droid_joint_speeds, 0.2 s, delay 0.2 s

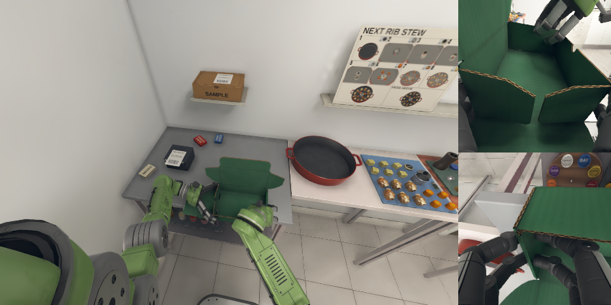R joints -39 -39 63 78 -5 -100 -21, 466 -70 60, 60 -26 -76, 10 96 -26, 4, tips 19 -14 143, 18 6 142, -18 4 140, -18 -14 145. L joints 22 4 46 20 116 -132 22, 485 120 33, -1 -97 -26, -100 1 -1, 126, tips 18 86 139, 18 -79 143, -18 -88 138, -18 85 139. Torso joints 781. Base. Camera 111 15 749, 68 12 -72, 18 -98 0

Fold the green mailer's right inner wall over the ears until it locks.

[0.01, 0.06, -0.04, -0.09, 0.01, 0.01, 0.03, 1.00, 0.000, 0.000, 0.000, 0.000, 0.000, 0.000, 0.000, 0.000, 0.000, 0.000, 0.000, 0.000, 0.00, 0.02, -0.02, -0.01, 0.00, 0.01, -0.01, 0.00, 0.000, 0.000, 0.000, 0.000, -0.009, -0.007, 0.000, 0.000, 0.000, 0.000, 0.000, 0.000, -0.001, 0.000, 0.000, 0.00]
